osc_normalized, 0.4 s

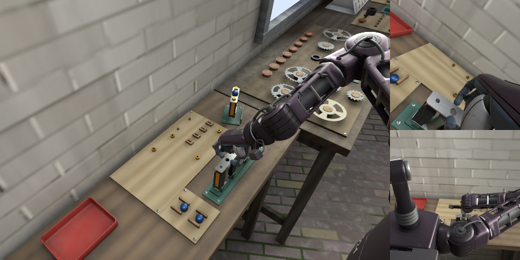R 436 -138 971, 0 10 -99, 100 0 0, 11, tips 15 22 91, 15 54 92, 5 38 53, -8 35 48, -18 35 43. Base. Camera 223 276 1536, 44 -56 -70, -79 -62 1

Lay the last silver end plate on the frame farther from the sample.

[0.005, -0.008, -0.047, 0.049, 0.060, -0.033, 1.00, 0.000, 0.000, 0.000, 0.000, 0.000, 0.000, 0.000, 0.000, 0.000, 0.000, 0.000, 0.000, 0.000, 0.000, 0.000, 0.000, 0.000, 0.000]
